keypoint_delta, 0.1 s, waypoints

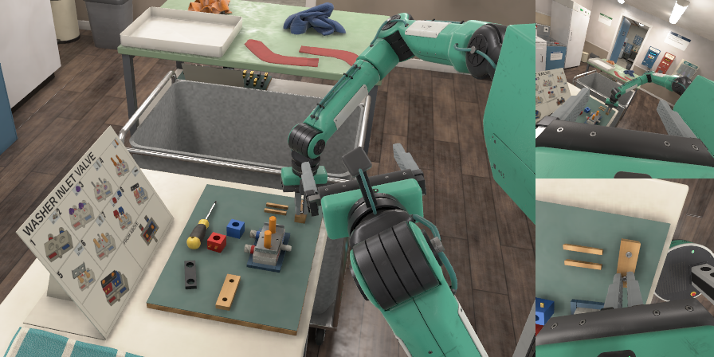R 123 977 1272, 0 100 -1, 99 0 13, 8. L 126 433 663, -8 7 99, 97 -21 9, 110. Base. Camera 1028, 2 57 82, 100 -4 0

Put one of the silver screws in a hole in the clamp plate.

R500477498504500502495501501 L500500500501500500501500500 B500501500
